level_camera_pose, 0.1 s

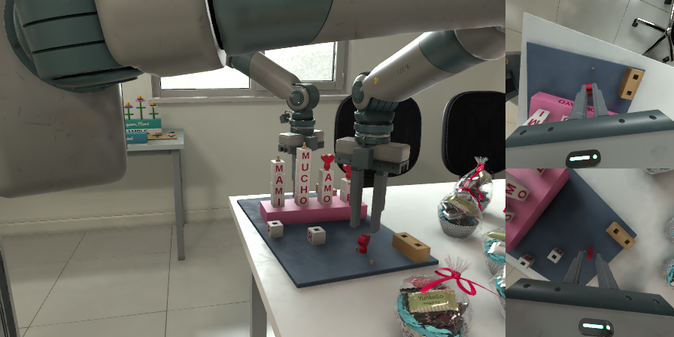R 225 294 680, 0 100 0, 74 0 -67, 30. L 133 323 974, 0 100 0, 80 0 60, 13. Base. Camera 1151, 0 26 97, 100 0 0
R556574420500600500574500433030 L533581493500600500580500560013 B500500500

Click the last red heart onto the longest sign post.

R556573420 L532571492500600500573500568000
